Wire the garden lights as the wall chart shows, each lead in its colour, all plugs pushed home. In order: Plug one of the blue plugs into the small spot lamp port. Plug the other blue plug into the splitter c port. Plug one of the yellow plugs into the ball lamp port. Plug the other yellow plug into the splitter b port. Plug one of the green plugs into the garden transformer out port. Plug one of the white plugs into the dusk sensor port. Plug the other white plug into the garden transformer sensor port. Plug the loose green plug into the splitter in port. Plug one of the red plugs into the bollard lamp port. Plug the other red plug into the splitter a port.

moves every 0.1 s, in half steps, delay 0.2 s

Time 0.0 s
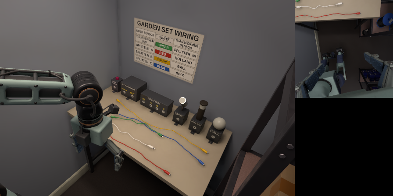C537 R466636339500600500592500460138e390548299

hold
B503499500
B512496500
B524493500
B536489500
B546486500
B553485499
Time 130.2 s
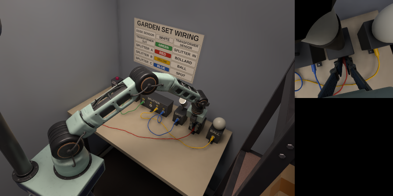C537 R582704445516596522581500441013e501595399

R497500497499500501500
hold
hold
R500500500500500500500
hold
hold
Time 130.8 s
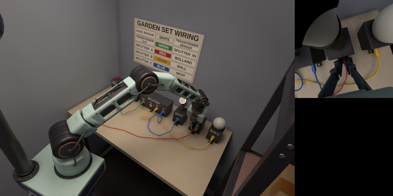C537 R582704445515597521581500441013e501595400

hold
R499500499500500500514
hold
hold
hold
hold
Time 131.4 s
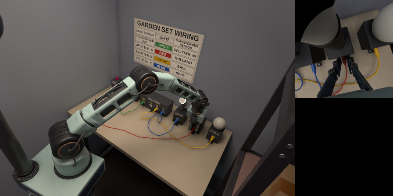C537 R582704445515597521581500441027e501595399

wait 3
R501500501499500501500
hold
hold
R496492496
R489482491500498500505
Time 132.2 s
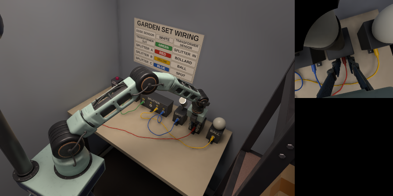C537 R583704445515597521581500441027e501595400

R472470490500492500500
R451464493500488500500
R424472499500482500500
R402482505500474500500
R393494510500468500500
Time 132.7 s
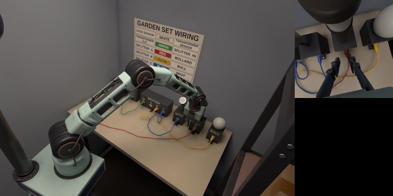C537 R574698443514597522585500447032e497587397

R390500512500462503500
R393502513500462503500
R393502513499462501500
R390502515499462501500
R392504514500462503500
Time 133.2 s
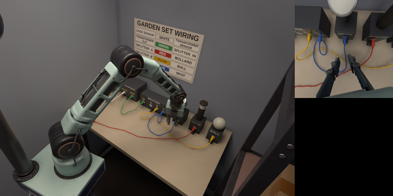C537 R545696446506597525597500477032e486572392

R393504513500462503500
R392502514500462500500
R392502514500464500500
R390502513500462503500
R393502513500462503500
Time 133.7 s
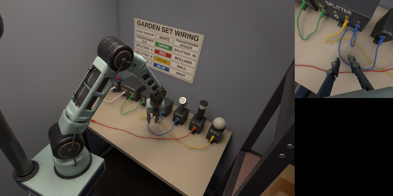C537 R514697450497597526599499513032e477565389

R393502513499462501500
R390502512499462501500
R392502514501464501500
R392502514501462501500
R392502514499462501500
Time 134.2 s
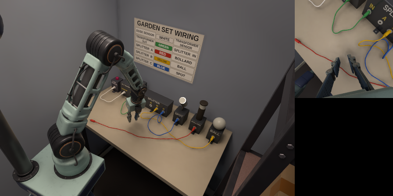C537 R484697453488597523588500547032e469561389

R389502514499462501500
R390502512501462501500
R390502512501462501500
R393502513500464503500
R393502513499466501500
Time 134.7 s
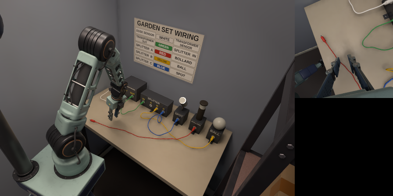C537 R454698457481597517566500575032e462559393

R396502513500468500500e466504531
R410502511501476501500e469504525
R433502509500482503500
R459500505500490503500
R479500503501496501500
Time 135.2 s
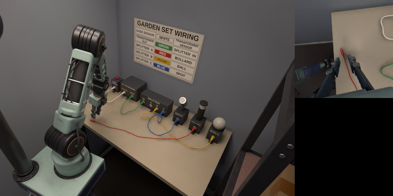C537 R427699460477597511542500591032e453560400

R490500501
hold
hold
hold
hold
R501508501
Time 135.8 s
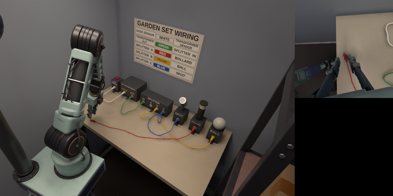C537 R422699460476596510539500592032e452560402

R501518501
R503534503
R504546504500498500500
R503546503
R503540500
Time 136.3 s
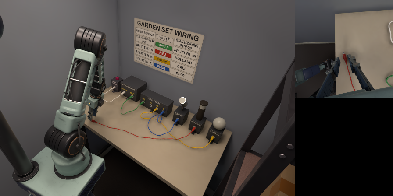C537 R423704460475596510539500592032e453563405

R500528500
R500516500
R500506500
hold
hold
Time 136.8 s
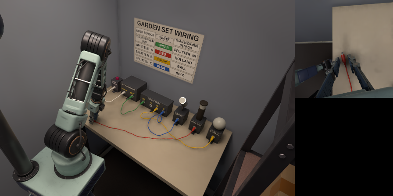C537 R423712461475596510538500592032e455568412

R499500501
R496498504
R493500504
R494502503
R499502501500498500500
R499502501
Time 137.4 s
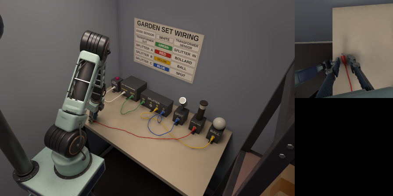C537 R422712461475596510538500592032e455568413

hold
hold
R499502501500500500490
R499502501500500500490
R500502500500500500490
R500502500500500500477
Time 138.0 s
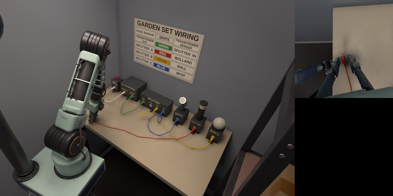C537 R422712462475596509537500593032e454569413

hold
hold
R500500500
hold
hold
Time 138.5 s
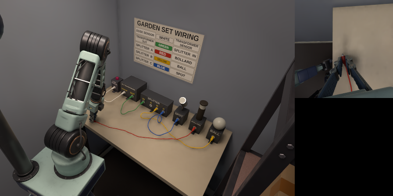C537 R422712462476597509537500593013e454569413

hold
R500490500500502500500
R501480501500504500500
R506464500500510500500
R514450504500518500500
R528450507500526500500
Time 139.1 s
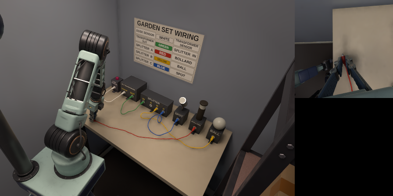C537 R422710462476597510539500592013e454567412

R542460511500532500500
R553474511499534501500
R562484515500536500500
R560494516500536500500
R560498516500536500500
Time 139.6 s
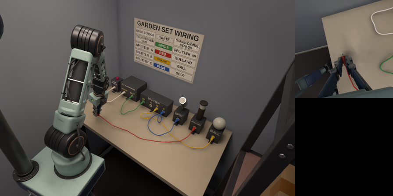C537 R431699464479596516561501579013e452560401

R563500516500536500500
R563500516500536497500
R563502516500536497500
R562502515500536500500
R563500513500536500500
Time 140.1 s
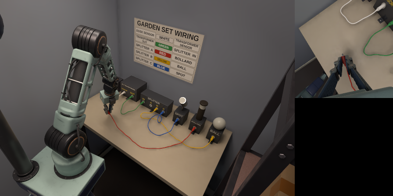C537 R448698468485597522584501554013e454560400

R564500515499538499500
R560500516500536497500
R560502516501536499500
R562500515501536499500
R563500513500536500500
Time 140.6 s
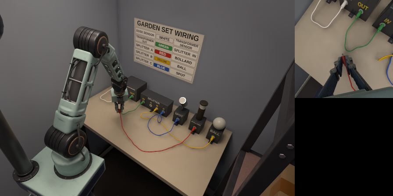C537 R465698473494597525598501522013e454562403

R562500515500536500500
R562502515500536500500
R563502516500536497500
R563502516500536497500
R561502517500536500500
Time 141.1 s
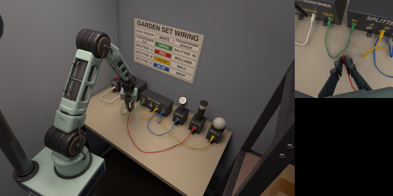C537 R483699477502597526599501487013e455565407

R558504520500536500500
R557508524501536499500e492528539
R554512527501532499500
R546516531501526499500
R537518532500518500500
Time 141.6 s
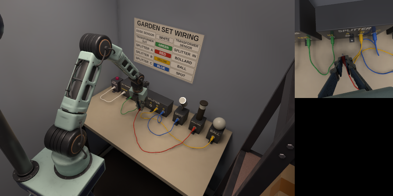C537 R499700482511597523589501454013e454570415

R524514524500510497500
R512508513
R505502506501500499500
hold
hold
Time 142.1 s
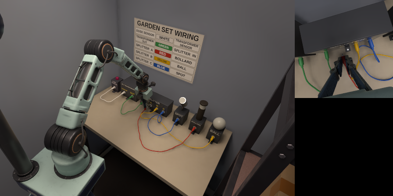C537 R508704489515597521581500441013e455578423

hold
R496498493
R489496485
R476492473
R461490462499500501500
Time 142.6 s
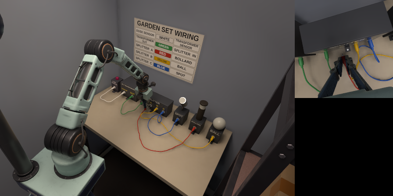C537 R508704488515597521581500441013e455578423

R446494452
R439502450
R447518459
R463532471
R481538485
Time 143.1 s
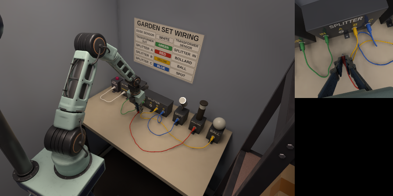C537 R495703477515597521581500441013e449570416

R490534495
R497524500
R500516500
hold
R500502500
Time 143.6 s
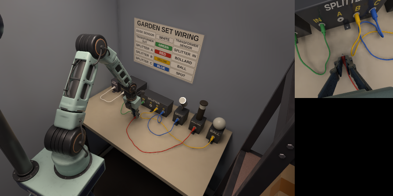C537 R491711474515597521581500441013e450572418

hold
hold
R500500500500500500540
R500500500500500500540
R500500500500500500540
R500500500500500500531
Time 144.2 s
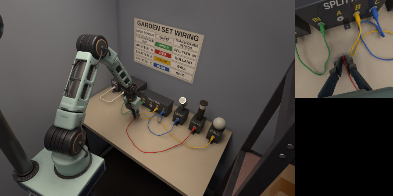C537 R491712474515597521581500441020e450572419

hold
hold
R500496500
R500490500
R500478500
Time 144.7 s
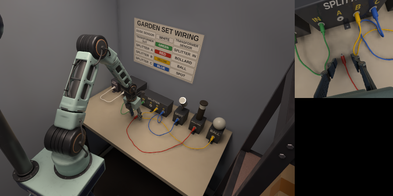C537 R491712474515597521581500441056e450572419

R500460500
R500450500
R501452499
R500464500
R500476500
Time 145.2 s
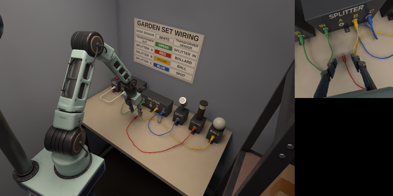C537 R491703474515597521581500441056e447568415

R500490500
R500498500
hold
R500500500
hold
R500504500500500500476
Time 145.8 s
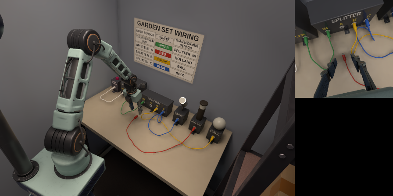C537 R491698474515597521581500441056e445565412

R499512499
R496526498500496500500
R496544498500494500500
R496550496500494500500
R497546497
R499536499
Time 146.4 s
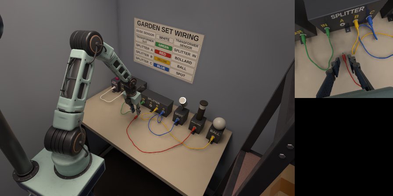C537 R491704474514597521582500443032e448568414

R499522501
R500512500
hold
hold
R500502500500500500490
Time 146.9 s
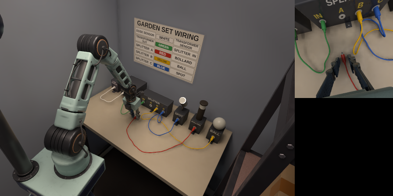C537 R490712473514597521583500444032e451572418

R500502500500500500490
R500500500500500500470
R500500500
hold
hold
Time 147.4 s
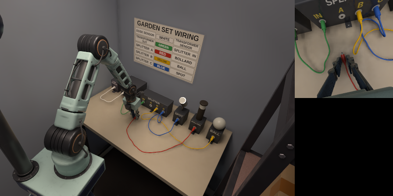C537 R490712473514597521583500444022e451572418

hold
hold
hold
hold
R500490500
R501478501
